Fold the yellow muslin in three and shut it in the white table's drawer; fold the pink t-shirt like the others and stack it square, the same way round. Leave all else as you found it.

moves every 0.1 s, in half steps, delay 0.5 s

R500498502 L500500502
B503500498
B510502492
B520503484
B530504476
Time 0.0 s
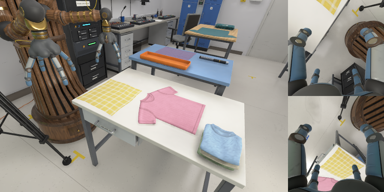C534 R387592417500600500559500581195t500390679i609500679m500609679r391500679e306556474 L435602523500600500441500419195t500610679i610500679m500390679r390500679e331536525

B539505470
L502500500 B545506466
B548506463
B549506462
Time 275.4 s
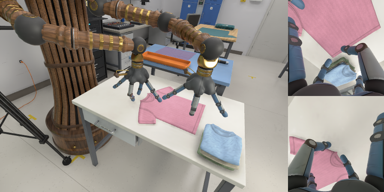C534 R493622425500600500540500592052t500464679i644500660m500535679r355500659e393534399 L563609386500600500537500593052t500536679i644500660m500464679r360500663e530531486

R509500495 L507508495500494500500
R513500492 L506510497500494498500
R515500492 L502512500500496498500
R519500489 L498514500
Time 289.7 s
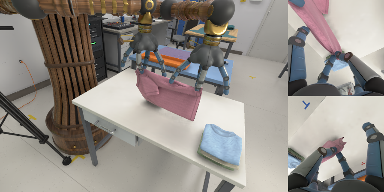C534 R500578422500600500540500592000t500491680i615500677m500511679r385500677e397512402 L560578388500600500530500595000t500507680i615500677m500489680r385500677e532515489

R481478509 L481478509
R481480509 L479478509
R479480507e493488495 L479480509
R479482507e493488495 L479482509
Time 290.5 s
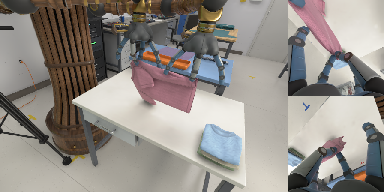C534 R493569425500600500540500592000t500491680i615500677m500511679r385500677e392508398 L553569391500600500530500595000t500507680i615500677m500489680r385500677e533512493

R485490506 L485490506e499498496
R489492506 L489492506e499500494
R492494503 L492494503
R494496503 L494494503
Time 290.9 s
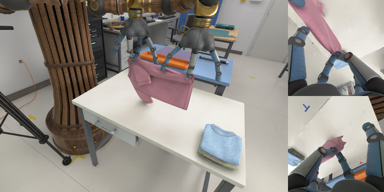C534 R489566427500600500539500592000t500491680i615500677m500511679r385500677e390505395 L549566392500600500530500595000t500507680i615500677m500489680r385500677e533510495

hold
hold
L496498501
hold
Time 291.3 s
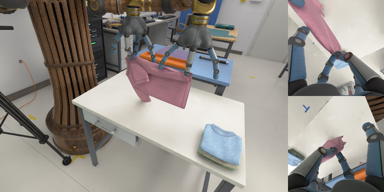C534 R487564427500600500540500592000t500491680i615500677m500511679r385500677e388504394 L547564393500600500530500595000t500507680i615500677m500489680r385500677e533508496

hold
R499498504 L499498504
R499498506 L501498506
R502500512 L504498512
R506502515 L504500516
R509504519 L507502519
R509504521 L509504521
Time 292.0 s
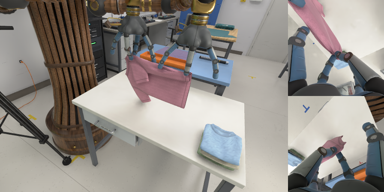C534 R486564427500600500540500592000t500491680i615500677m500511679r385500677e388504394 L547564393500600500530500595000t500507680i615500677m500489680r385500677e533508496

R509506523 L511506523
R509510523 L509510523
R509514523 L509512525
R509516523 L511514525
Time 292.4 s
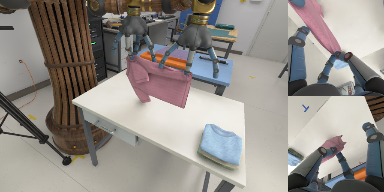C534 R488565430500600500539500592000t500491680i615500677m500511679r385500677e389505395 L548565395500600500530500595000t500507680i615500677m500489680r385500677e534509498

R509518525e519508520 L511518523e504508514
R509520523e517506518 L509520523
R509522521 L509520523
R509522523 L509522521
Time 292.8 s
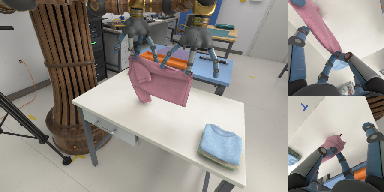C534 R490567434500600500540500592000t500491680i615500677m500511679r385500677e393506398 L551567400500600500530500595000t500507680i615500677m500489680r385500677e535511503

R509524521 L509524521
R509524521 L509524523
R509522523 L509522523
R509522523 L509520523
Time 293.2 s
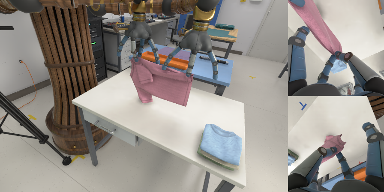C534 R493571439500600500540500592000t500491680i615500677m500511679r385500677e396507401 L554571405500600500530500595000t500507680i615500677m500489680r385500677e536512508

R509522521 L509520521
R509520523 L509520521
R509518523 L511520523
R509520523 L511518525e500508516
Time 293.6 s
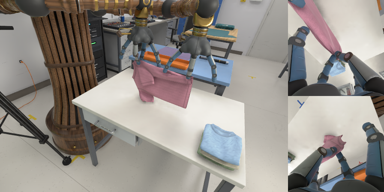C534 R496577444500600500540500592000t500491680i615500677m500511679r385500677e399511405 L556577410500600500530500595000t500507680i615500677m500489680r385500677e536516512

R509520523 L509518523
R509520523 L509518523
R509520523 L509520523
R509520523e517510524 L511520523
